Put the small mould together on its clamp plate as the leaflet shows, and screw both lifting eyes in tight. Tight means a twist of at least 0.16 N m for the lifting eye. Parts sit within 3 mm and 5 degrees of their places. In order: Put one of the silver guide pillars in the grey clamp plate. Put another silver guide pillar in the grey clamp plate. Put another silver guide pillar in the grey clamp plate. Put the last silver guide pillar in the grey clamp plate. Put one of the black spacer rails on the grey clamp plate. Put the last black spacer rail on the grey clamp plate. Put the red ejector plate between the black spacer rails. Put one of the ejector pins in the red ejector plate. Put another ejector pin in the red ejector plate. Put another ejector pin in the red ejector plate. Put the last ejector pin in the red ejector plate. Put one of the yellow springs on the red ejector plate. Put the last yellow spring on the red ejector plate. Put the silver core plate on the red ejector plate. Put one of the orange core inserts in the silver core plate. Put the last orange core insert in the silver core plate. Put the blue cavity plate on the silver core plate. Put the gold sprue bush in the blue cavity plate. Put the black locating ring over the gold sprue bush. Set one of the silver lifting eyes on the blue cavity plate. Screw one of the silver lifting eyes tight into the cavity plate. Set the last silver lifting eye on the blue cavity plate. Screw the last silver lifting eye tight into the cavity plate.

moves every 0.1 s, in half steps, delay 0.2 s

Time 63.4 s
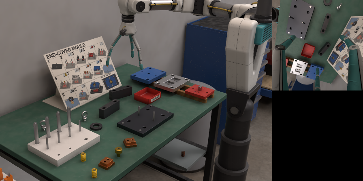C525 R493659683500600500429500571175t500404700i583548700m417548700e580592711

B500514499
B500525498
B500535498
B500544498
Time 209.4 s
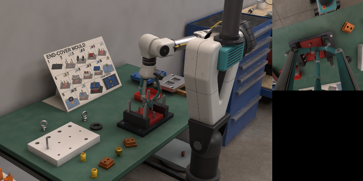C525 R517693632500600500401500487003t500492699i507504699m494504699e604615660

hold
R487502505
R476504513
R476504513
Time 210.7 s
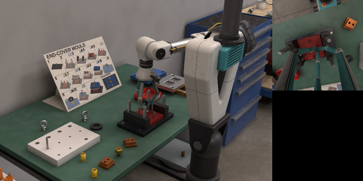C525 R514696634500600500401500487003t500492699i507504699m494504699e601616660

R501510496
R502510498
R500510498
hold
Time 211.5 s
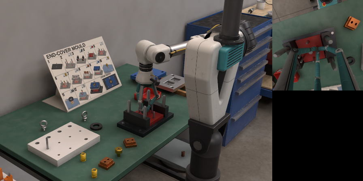C525 R514699634500600500401500487003t500491699i507504699m494504699e601618660

Rt500500501i500500501m500500501
Rt500499500i501500500m499500500
Rt500499499i501501499m499501499
Rt500498499i502501499m499501499
Rt500497500i502501500m498501500
R501498496t500495500i504502500m495503500
Rt500496501i504502501m495503501
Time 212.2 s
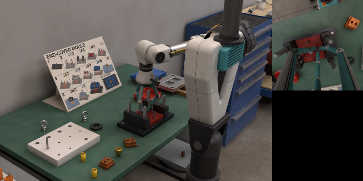C525 R514699634500600500401500487009t500488699i510506699m492505699e601618660

Rm496502501
hold
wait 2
R500472498
R499442496t500498500i502501500m498501500
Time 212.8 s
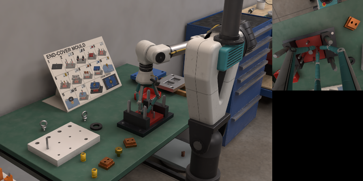C525 R514699634500600500401500487019t500484700i513508700m487508700e601618660

R492406493
R482390485t500498500i502501500m498501500
R454404467
R423434445
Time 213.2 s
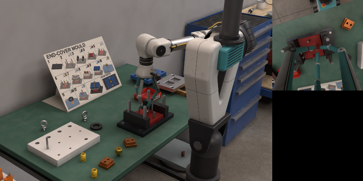C525 R513687633499600500401499487023t500482700i515509700m485509700e600614661

R399466430
R387484422
R385492421
R386496418e367514472
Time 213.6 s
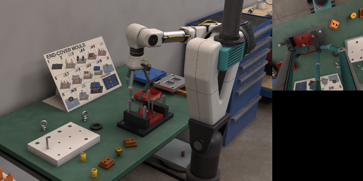C525 R498679624500600500401500487024t500482700i516509700m484509700e581615661

R386496418
R386498418
R385496421
R385498421
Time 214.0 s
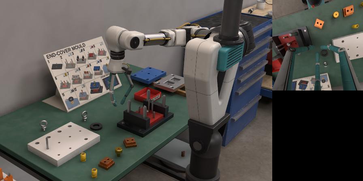C525 R479679611500600500401500487024t500482700i516509700m484509700e558618655

R385498421
R385498421
R386498418
R386498418e396488418
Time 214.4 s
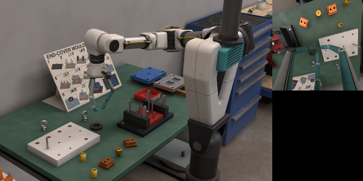C525 R460679598501600500401501487024t500482700i516509700m484509700e538618644

R386498418e401484413
R385496421e404478406
R385498421
R387500422
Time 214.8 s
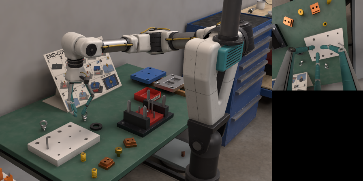C525 R443679587501600500401501487024t500482700i516509700m484509700e524617633

R391512423
R401528429
R427548448
R458560468
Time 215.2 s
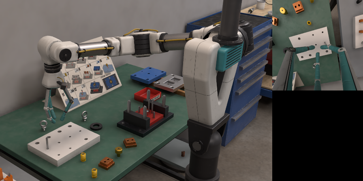C525 R422681573501600500401501487024t500482700i516509700m484509700e506613609

R485548487
R497526497
hold
hold
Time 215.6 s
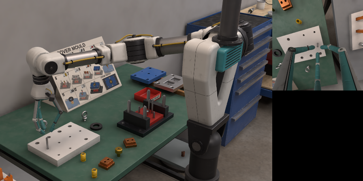C525 R417689569501600500401501487024t500482700i516509700m484509700e503615601

hold
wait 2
R502500500
hold
hold
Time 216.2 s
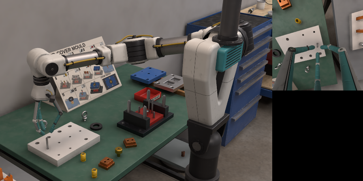C525 R417689569500600500401500487024t500482700i516509700m484509700e503616601

hold
R502516498
R502534498
R503552495
R501556496
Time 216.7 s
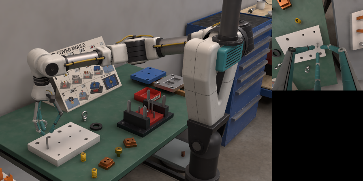C525 R417691569500600500401500487024t500482700i516509700m484509700e504617601

R502556498e501520485
R502550498
R502532498
R502516498
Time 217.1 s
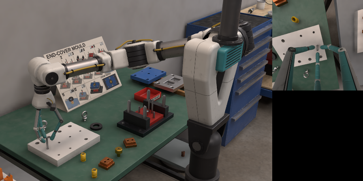C525 R417700569500600500401500487024t500482700i516509700m484509700e504621599

hold
Rt500503500i497498500m503498500
Rt500506500i495497500m505497500
R502498498502502500500m505497500
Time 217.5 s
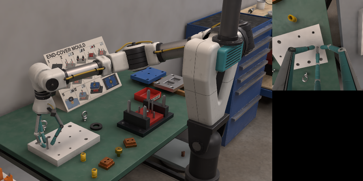C525 R417704569500600500401500487024t500482700i516509700m484509700e504622598

Rt500506500i495497500m505497500
Rt500506500i495497500m505497500
Rt500506500i495497500m505497500
Rt500502500i495497500m501499500
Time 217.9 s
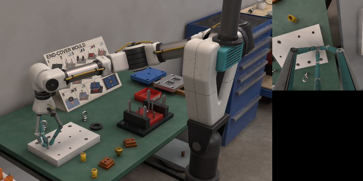C525 R417704569500600501401500488009t500490700i510505700m491505700e504622598

Rt500504498i495497497m506497497
Rt500508496i490494495m511493495
Rt500509496i490494495m512493495
hold
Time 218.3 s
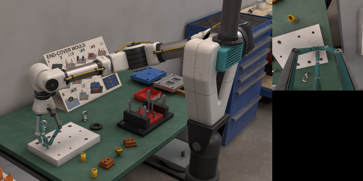C525 R417704569500600501401500488004t500492700i507504700m492505700e504622598

hold
R502480500i489494495m512493495
R502462500
R502444500
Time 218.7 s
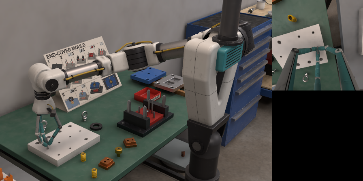C525 R417704569500600501401500488003t500493699i507504699m493505700e504622598

R502432498t500509497m513492494
R502412498
R502390498i488493495
R507374503e495436526
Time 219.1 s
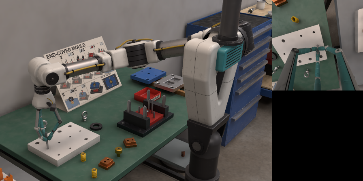C525 R417695569500600501401500488003t500493699i507504699m493504700e504618601

R517372511
R546396531
R575430553
R598462573
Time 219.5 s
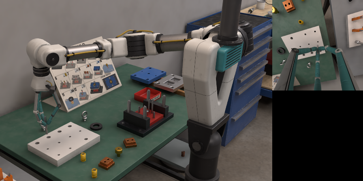C525 R418675570499600501401500488003t500493699i507504699m493504699e504608607

R608482583
R612494584
R612498584e594496611
R612500584e599480607
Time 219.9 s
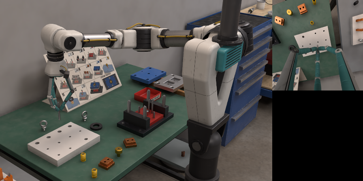C525 R433669582499600501401499488003t500493699i507504699m493504699e516611626

R612498584e604476600
R612498582
R612498580
R612498582
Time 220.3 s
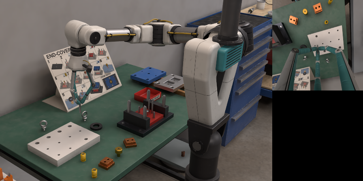C525 R452669597499600501401499488003t500493699i507504699m493504699e533608644

R612498582
R612498582
R612498582
R612498582
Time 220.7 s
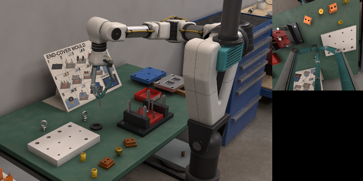C525 R470669611499600501401499488003t500493699i507504699m493504699e553609655

R610496582
R610496582e637480529
R610502581
R600524574
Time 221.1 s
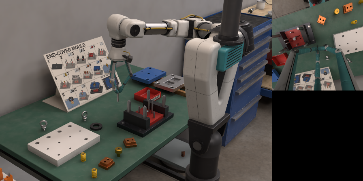C525 R489669625499600501401499488003t500493699i507504699m493504699e575608662

R587552561
R558586541i488495495m512491494
R529610520
R509612504
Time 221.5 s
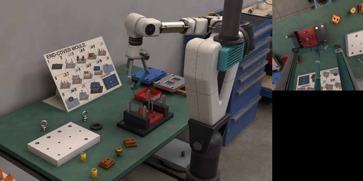C525 R505674638500600500401500488003t500493699i507504699m493504699e594608663

R502596498
R501560496
R502530498
hold
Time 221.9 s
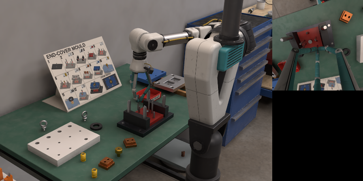C525 R507692640500600500401500488003t500493699i507504699m492504699e595615661

Ri488494495m513493494
hold
hold
hold
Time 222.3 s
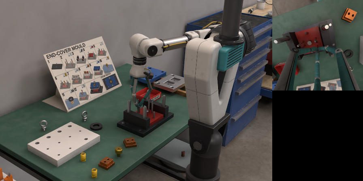C525 R507694640500600501401500488003t500493699i507504699m492504699e595615661

hold
R499496496
hold
R499496494
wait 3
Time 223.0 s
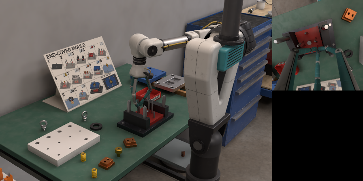C525 R507694639500600501401500488003t500493699i507504699m492504699e595615661

R512502487
R522506479
R522506479
hold
hold
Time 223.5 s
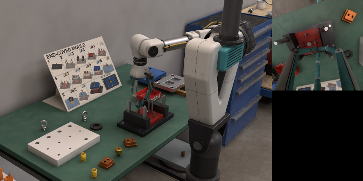C525 R509695638500600501401500488003t500493699i507504699m492504699e597615661

R501498496
hold
hold
R502500498
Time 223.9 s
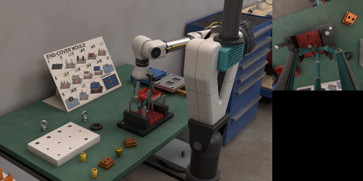C525 R510695637500600501401500488003t500493699i507504699m492504699e598616661

R502504498
R502508498
R501510496
R499510496
R499510496
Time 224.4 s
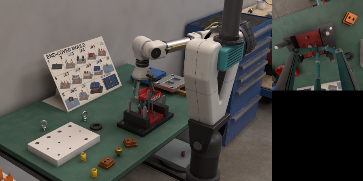C525 R510696637500600501401500488003t500493699i507504699m492504699e598616661

R500510498
R500510498
R499508496
hold
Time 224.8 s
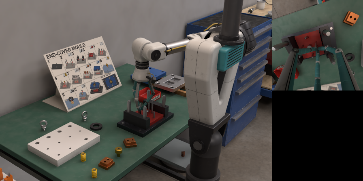C525 R510698637500600501401500488003t500493699i507504699m492504699e597617661

R501500496
hold
hold
hold
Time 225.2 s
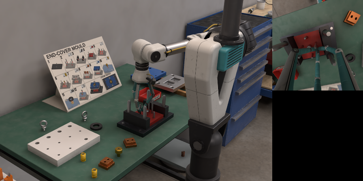C525 R510699637500600501401500488003t500493699i507504699m492504699e597617661

Rt500506498i491495496m510495496
Rt500502499i497498499m504498499
Rt500499500i501500500m499500500
Rt500499500i501501500m499500500
Rt500498500i501501500m498501500
Rt500498500i502501500m498501500
R500498498t500494500i505503500m496503500
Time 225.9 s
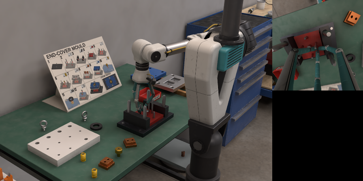C525 R510699637500600501401500488007t500491699i508505699m490505700e598617661

hold
Rt500496500m497502500
Ri502501500
hold
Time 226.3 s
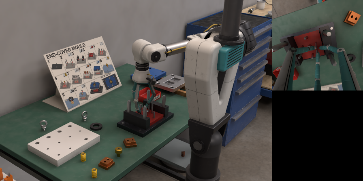C525 R510699637500600501401500488017t500485699i513508699m487508700e598617661

hold
R502476498
R502452498
R500420498
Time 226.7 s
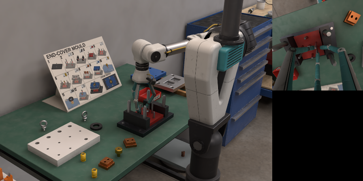C525 R510699637500600501401500488020t500484699i514508699m486508700e598617661

R499400496
R499398496
R501410496
R502440498
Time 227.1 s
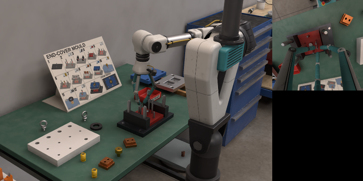C525 R510685637499600501401500488020t500484699i514508699m486509700e598612662

hold
hold
R499494496
hold
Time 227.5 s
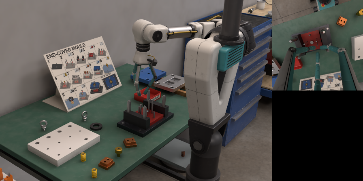C525 R510678637500600501401500488020t500484699i514508699m486509700e597609662

hold
hold
R502498498 B499499500
B493492499
B484481499
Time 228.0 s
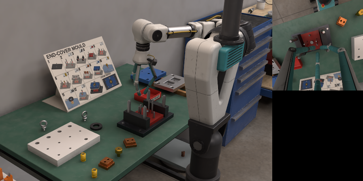C525 R510677637500600501401500488020t500484699i514508699m486509700e597609662

B476472498
B474469498
R507500505 B479475498
B489488499
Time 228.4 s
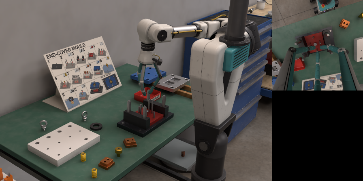C525 R521677639500600501401501488020t500484699i514508699m486509700e612609665

hold
hold
hold
hold
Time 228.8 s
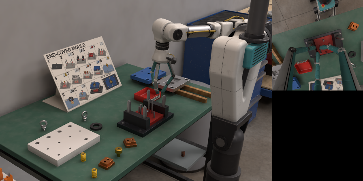C525 R530678643499600500401499489020t500484699i514508699m486508700e616609666

hold
hold
hold
hold
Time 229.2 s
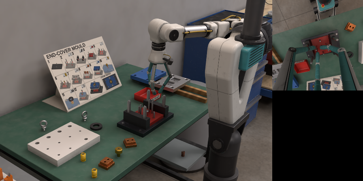C525 R527677640500600501401500488020t500484699i514508699m486508700e615609666

hold
hold
R480498476t500497500i502501500m498501500
R461498455t500491500i507504500m493504500
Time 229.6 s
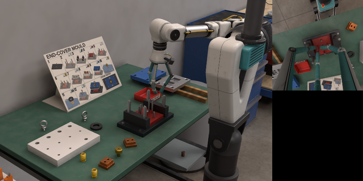C525 R528677641500600501401500489020t500484699i514508699m486508700e616609666

R435498429t500490500i508505500m492504500
R416498410m494503500
R405496398
R403496395
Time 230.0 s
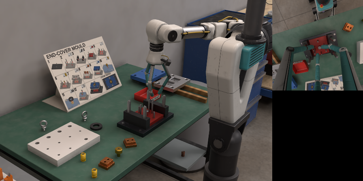C525 R521677634500600501401500488037t500474699i521512699m479512700e603612665

R404496392e373516471
R404498392
R404498392
R404498392500498502500
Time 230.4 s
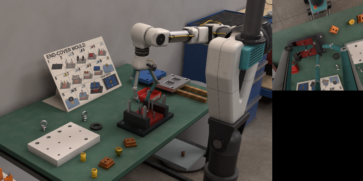C525 R505677617500600501401501488040t500473699i523513699m477513700e580616660

R404498392
R404498392
R404498394
R403498395
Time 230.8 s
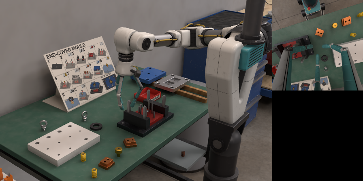C525 R489677599500600501401500488040t500473699i523513699m477513700e559618650

R403498395e400492418
R404496392498498500500
R404496392
R406502394
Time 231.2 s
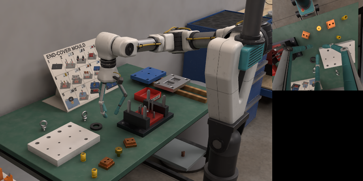C525 R473677582501600501401501488040t500473699i523513699m477513700e541617636

R413522403
R423548415
R450584442
R475610469
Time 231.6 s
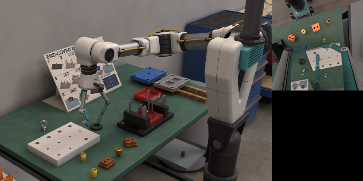C525 R457679565501600500401501487040t500473699i523513699m477513700e528617619

R493614489e508550480
R500598498
R500562498
R502532498
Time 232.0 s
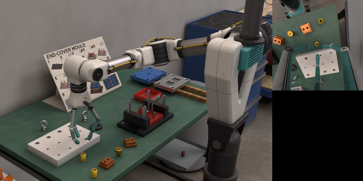C525 R452696560501600500401501487040t500473699i523513699m477513700e527624613

R502508498
R502500498500500502500
R502498498
hold
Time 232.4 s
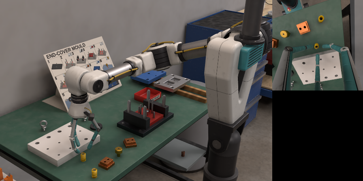C525 R452702560501600500401501487040t500473699i523513699m477513700e528626612

R504508499
R507524503
R507540505
R505548505
